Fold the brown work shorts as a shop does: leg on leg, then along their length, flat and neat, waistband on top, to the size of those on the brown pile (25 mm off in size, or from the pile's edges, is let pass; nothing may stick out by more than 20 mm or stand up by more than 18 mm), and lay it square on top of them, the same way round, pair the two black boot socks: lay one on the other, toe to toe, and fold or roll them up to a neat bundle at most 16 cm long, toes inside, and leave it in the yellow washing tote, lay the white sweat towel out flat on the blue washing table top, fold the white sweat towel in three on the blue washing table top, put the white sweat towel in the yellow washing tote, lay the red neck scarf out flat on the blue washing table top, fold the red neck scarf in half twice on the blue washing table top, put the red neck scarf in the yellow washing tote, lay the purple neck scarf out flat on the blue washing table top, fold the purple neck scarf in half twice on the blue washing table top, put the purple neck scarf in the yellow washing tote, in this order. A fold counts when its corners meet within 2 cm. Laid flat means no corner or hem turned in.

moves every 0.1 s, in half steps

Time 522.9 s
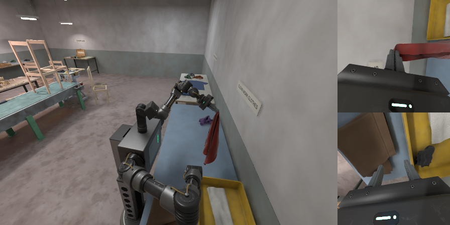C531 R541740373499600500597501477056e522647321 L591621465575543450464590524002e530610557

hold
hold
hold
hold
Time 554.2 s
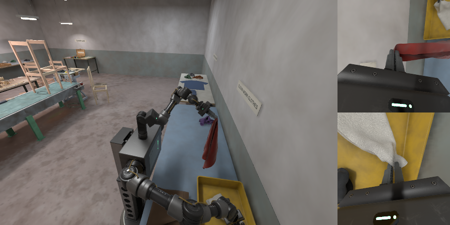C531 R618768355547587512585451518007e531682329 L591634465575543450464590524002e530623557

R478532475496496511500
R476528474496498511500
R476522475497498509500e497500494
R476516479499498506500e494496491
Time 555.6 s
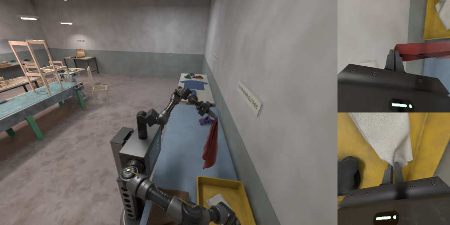C531 R611775348539592510589460521006e530683327 L591634465575543450464590524002e530623557

R490506487499498504500
R489510483499496506500
R484514478499496508500
R482516477498496511500
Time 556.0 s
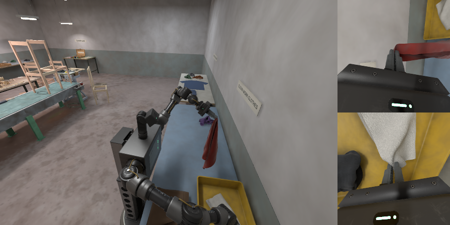C531 R608777345535593510590464524006e529684327 L591634465575543450464590524002e530623557

R480520475498494511500
R480522475496494511500
R480524475496496511500
R482522479496498511500
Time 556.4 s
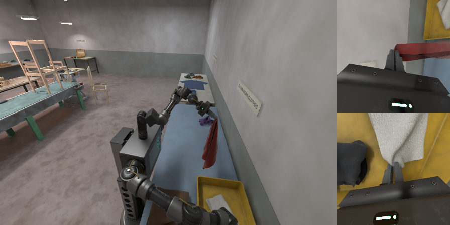C531 R604781340527596509592471528006e530686328 L591634465575543450464590524002e530623557

R485522480496498511500
R488518486497498509500
R488514490497500507500e505516505
R493510493497500505500
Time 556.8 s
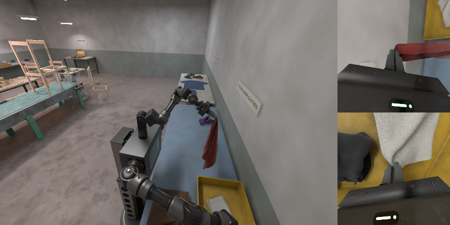C531 R602785337521597507593478529006e531688330 L591634465575543449464590524002e530623557

R495506495499500504500
hold
hold
R498502500
hold
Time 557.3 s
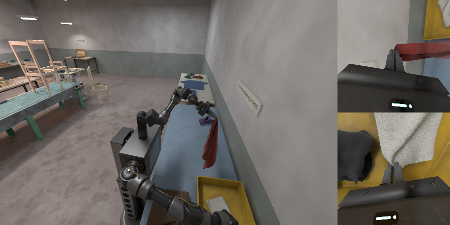C531 R601786336520598506593479529007e531689330 L591634465575543449464590524002e530623557

hold
hold
R498502498498500502506
R493502497499500504512
R491500497499500506500
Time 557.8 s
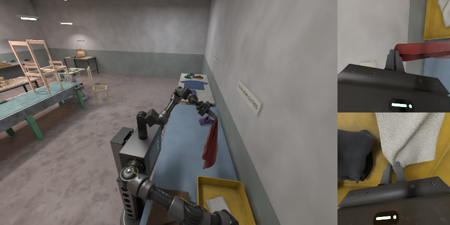C531 R600786336518598506594481529018e531689331 L591634465575543450464590524002e530623557

R493500497499500506513
R496498499497500505500
R493498497497500505506
R491498497499500506500
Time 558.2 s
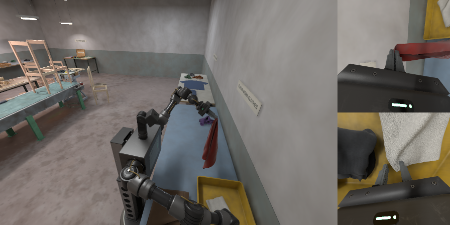C531 R599786335514599504594485529031e532689333 L591634465575543450464590524002e530623557

R493498497499500506506
R494498499499498506500
R494498499499500504500
R496500499498500502500
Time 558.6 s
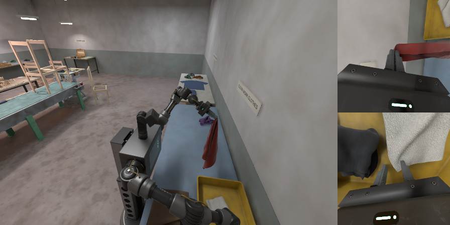C531 R598786335510599504595489530037e533689335 L591634465575543450464590524002e530623557

hold
hold
R496492501500500500503
R496482501500500500512
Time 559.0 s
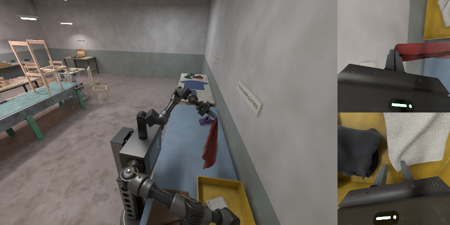C531 R597785335510599504595489530037e533689334 L591634465575543450464590524002e530623557

R495464497502500498500
R499452492501502496532
R520444483503504491500
R540444473504504489518
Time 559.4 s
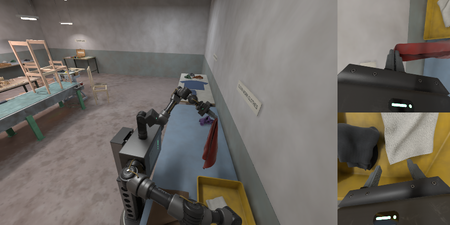C531 R599775332515599505595485528077e531682330 L591634465575543449464590524002e530623557

R550456472505504491500
R549472476503502493503
R536488482501502496500
R524492488
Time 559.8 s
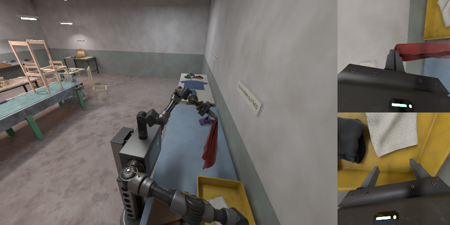C531 R608770328519598507595480526084e534683336 L592634465575543450464590524002e530623557

R511496494500500498500
hold
hold
hold
hold
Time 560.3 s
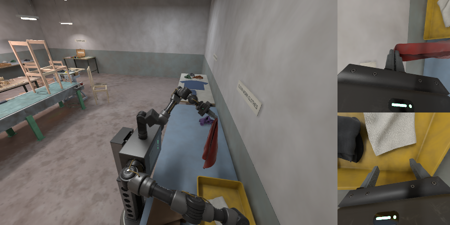C531 R609769327519598506594480526084e535684337 L591634465575543450464590524002e530623557

hold
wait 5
R500500500500500500524
hold
hold
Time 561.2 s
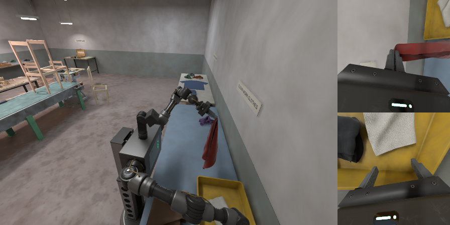C531 R609769327519598506594480526097e535684338 L591634465575543450464590524002e530623557

hold
hold
hold
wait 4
R495500507500500500497
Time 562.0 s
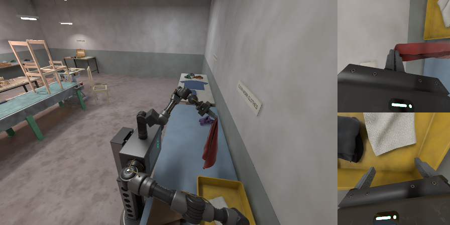C531 R609770327519598506594480526108e535684338 L591634465575543450464590524002e530623557

R490500516500498500500
R482502527500494500485
R478510538498490502475
R478532538498490502500
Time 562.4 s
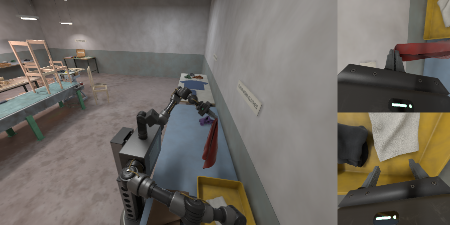C531 R605771334518598507593481531080e533681334 L591634465575543449464590524002e530623557

R482554529498490502500
R490564514
R497558507500496500500
R498540500
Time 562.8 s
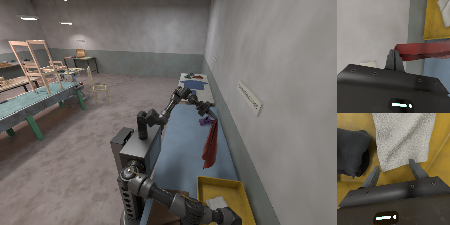C531 R604783337517598507592482535080e534688335 L592634465575543450464590524002e530623557

R498526498
hold
R500504500
hold
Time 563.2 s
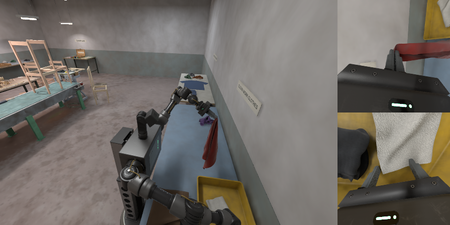C531 R603786337517598507592481535080e534691335 L591634465575543450464590524002e530623557

hold
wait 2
R502498502
R507498503
R509500505
